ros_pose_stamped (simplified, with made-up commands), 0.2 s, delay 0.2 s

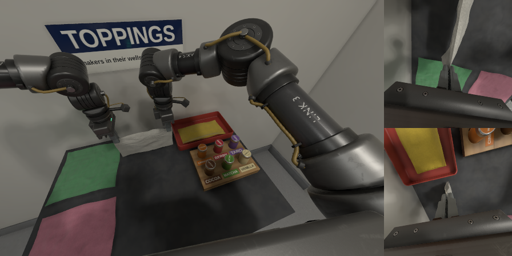R 549 33 148, 0 0 -100, -99 -17 0, 3. L 515 252 148, 0 0 -100, -99 -17 0, 3. Base. Head -9 46. Camera 130 -12 569, 69 -11 -72, -15 -99 0
right_pose: {position: {x: 0.5494, y: 0.0332, z: 0.1476}, orientation: {x: 0.764, y: -0.645, z: -0.002, w: 0.001}}
right_gripper: {position: 0.0026}
left_pose: {position: {x: 0.5151, y: 0.2520, z: 0.1478}, orientation: {x: -0.765, y: 0.644, z: -0.001, w: 0.002}}
left_gripper: {position: 0.0025}
base: {forward: 0.0000, left: 0.0000, turn_left: 0.000}
head: {pan: -0.151, tilt: 0.800}

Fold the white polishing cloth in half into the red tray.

right_pose: {position: {x: 0.5504, y: 0.0329, z: 0.1789}, orientation: {x: 0.764, y: -0.645, z: -0.002, w: 0.002}}
right_gripper: {position: 0.0003}
left_pose: {position: {x: 0.5151, y: 0.2514, z: 0.1794}, orientation: {x: -0.765, y: 0.644, z: -0.001, w: 0.002}}
left_gripper: {position: 0.0004}
base: {forward: -0.0002, left: 0.0000, turn_left: 0.000}
